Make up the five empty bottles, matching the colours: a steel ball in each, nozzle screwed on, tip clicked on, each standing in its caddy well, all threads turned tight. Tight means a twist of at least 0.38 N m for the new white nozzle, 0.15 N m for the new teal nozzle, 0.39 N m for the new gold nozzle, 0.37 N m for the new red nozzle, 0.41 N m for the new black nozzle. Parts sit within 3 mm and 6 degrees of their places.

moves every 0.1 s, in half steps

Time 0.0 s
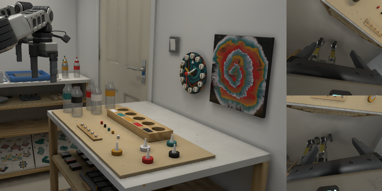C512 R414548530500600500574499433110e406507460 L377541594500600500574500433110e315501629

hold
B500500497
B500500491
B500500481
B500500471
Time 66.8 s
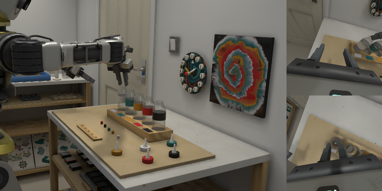C512 R479567627516591537592500461023e472520535 L437568652571557540549500413062e327523639

hold
R502494501500500500530 L502496497
R501484498 L508490491
R507478485499504502500 L521486473500502500500
R517480461496508502500 L536488452500504500500e540494511
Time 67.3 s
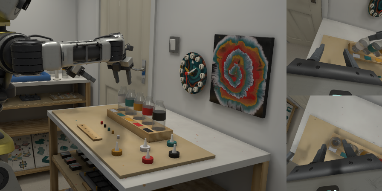C512 R480564626516592537592500460053e473519534 L439566649571557540549500413062e330523640

R531486434493512503500 L550492434500506500500e561492512
R540492412492514505500 L557496422500506500500e575496511
R543498402491516504500 L560500417500506500500e584502509
R546500399491518504500 L560500417500508500500e588502502
R546502399491518506500 L561500420500508500500
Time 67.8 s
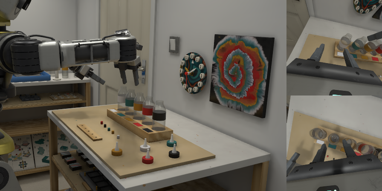C512 R490562603518594529586500448053e485517516 L454565629574557536544500410062e350522642

R546502399491516506500 L562502418500506500500
R546502399491516506500 L563502417500506500500
R546502399492516505500 L560500417500506500500e591500478
R544500398492516505500 L559500419500506500500e588502472
R543500400491514506500 L560500417500506500500e587504464
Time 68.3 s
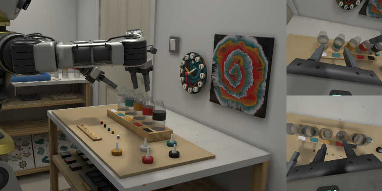C512 R502563576516597520577500436053e492517493 L470566606575558531538500408062e375524636

R545500401491516506500 L560502417500508500500e584504458
R545502401491516506500 L562502418500508500500e580504453
R543502400493516507500 L561502420500506500500e576506448
R543504400493516507500 L560502417500506500500e572508443
R545512401493516507500 L560500417500506500500e568506439
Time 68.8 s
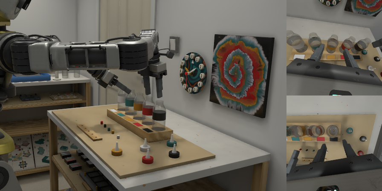C512 R513563548512599511566500425053e493518472 L487566584577558527533500406062e397525623

R542524401493516507500 L559500419500508500500e564506434
R539540409493518507500 L559502419499508497500e558502432
R535556416493518507500 L559506419499508497500
R533570424493516507500 L554516427500506500500
R530576432495516509500 L543526442500506500500
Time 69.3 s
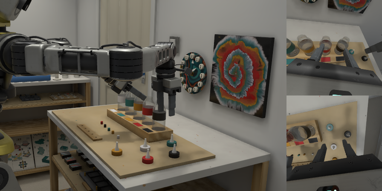C512 R523575524506600504554500416053e489523457 L503568563579557522527500404062e412527604

R526580439496516507500 L530540455500506500500
R523576444496516507500 L521556470500506500500
R519562453497512505500 L514556481500506500500e507524476
R513542471498508503500 L507542493e499518490
R508522484 L501524498e497512498
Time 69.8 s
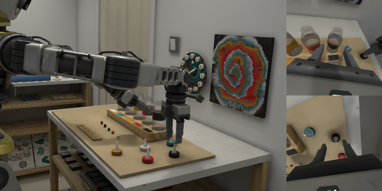C512 R529593511500600500543500410053e487527453 L508580555580557519522500403062e415534595

L497512501500502500500
L500502500
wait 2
R500500500
R500502500 L502500501
R500512500 L511508505
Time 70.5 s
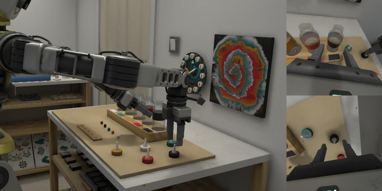C512 R529594510500600500543500410053e487527453 L508581555580557518522500402062e415535596

R500524500 L524520507
R502540501 L541534509
R503550499 L552540511
R501546498 L547534512
R500530500 L533524508
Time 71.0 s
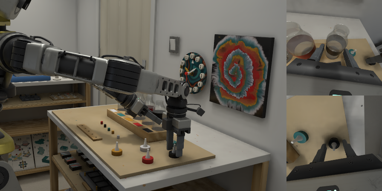C512 R530604510500600500543500410053e487530454 L519589558580558518522500402062e417540587

R500514500 L517512503
hold
hold
R499500502500500500473
hold
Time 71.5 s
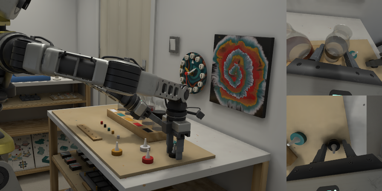C512 R530606510500600500543500410038e488531455 L521591558580557518522500402062e417541584

hold
hold
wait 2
R500488500 L500502500
R500472500 L502502501500500500479
R498448508500496500500
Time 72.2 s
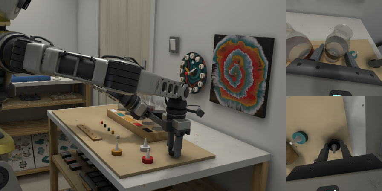C512 R530603510500600500543500410036e487530454 L521591558580557518522500402052e417541584

R495428520499490502500
R489420540499484502500
R486422557500480500500
R483428569500480500500e516474543
R482432576500480500500
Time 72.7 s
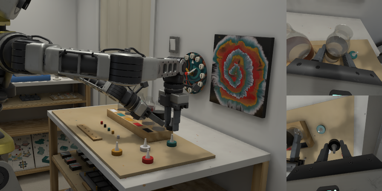C512 R527583522500600500555500417036e490524460 L521591558580557518522500402050e417541584

R482434578500482500500 L500504500
R481438577500482500500 L500506500
R480442582500480500500
R481448585500480500500
R479462583500482500500
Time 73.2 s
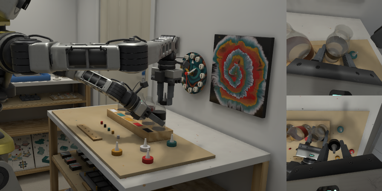C512 R522567544500600500569500428036e493519478 L521591558580557518522500402050e417541584

R481474577500486500500
R488486558500490500500
R492494535500494500500
R497500517
hold
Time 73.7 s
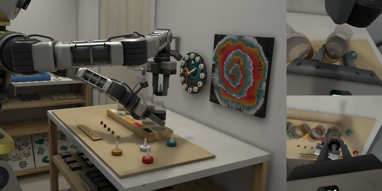C512 R518563557500600500575500434036e493517491 L521591558580557518522500402050e417541584

hold
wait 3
R503502499
hold
hold
hold
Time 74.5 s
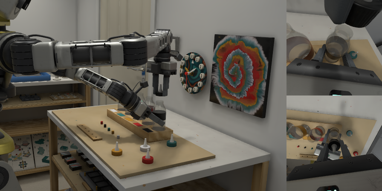C512 R519563557500600500575500434036e493517491 L521591558580557518521500402050e417541584

R500508500500486500500
R502518501500474500500
R502526501500474500500
R502528501500480500500
R500526500500488500500
